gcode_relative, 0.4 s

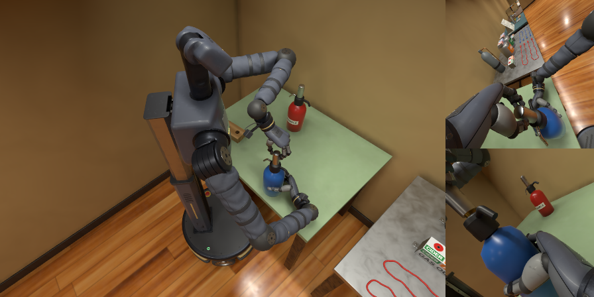R 316 -71 861, -87 47 -17, 46 88 8, 94, tips 15 -5 124, 21 108 123, 4 100 126, -13 99 122, -27 97 106. L 317 -71 1064, 0 0 -100, -81 59 0, 25, tips 16 -26 124, 23 -66 125, 6 -66 125, -10 -40 63, -21 -39 57. Base. Camera 140 -681 1933, -4 61 -79, 99 -5 -9

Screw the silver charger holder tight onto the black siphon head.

T1 G91 G1 X0.0 Y0.0 Z0.0 A0.0 B0.0 C0.0 S79.3
T2 G91 G1 X-0.5 Y0.5 Z0.2 A0.3 B0.2 C-40.3 S8.9
T2 M100 (thumb) 0.2 -5.6 -1.7
T2 M100 (index) -1.0 3.8 -0.8
T2 M100 (middle) -0.1 2.5 -0.7
T2 M100 (ring) 0.1 0.1 -2.7
T2 M100 (little) -0.6 -0.3 -2.8
